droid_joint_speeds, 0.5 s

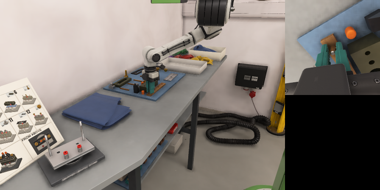R joints 81 75 -122 120 60 -71 -23, 690 -182 889, 0 0 -100, 95 -32 0, 16. Torso joints 551. Base. Camera 139 822 1397, 47 -77 -42, -86 -51 -3

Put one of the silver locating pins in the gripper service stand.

[0.00, 0.01, 0.01, 0.02, 0.02, -0.01, 0.00, 1.00, 0.000, 0.000, 0.000, 0.000]
